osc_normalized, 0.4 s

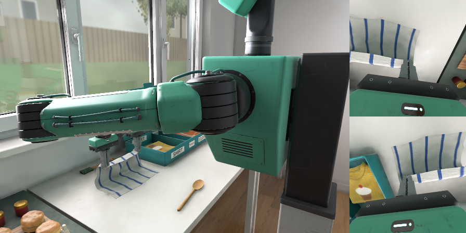R 610 -70 118, -1 0 -100, 1 100 0, 2. L 609 126 115, 0 0 -100, 1 100 0, 3. Base. Camera -145 709 543, 55 -80 -24, -82 -57 0

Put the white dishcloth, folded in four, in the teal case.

[-0.051, -0.014, -0.063, 0.000, 0.000, 0.000, 0.96, -0.050, -0.010, -0.064, 0.000, 0.000, 0.000, 0.92, 0.000, 0.000, 0.000]
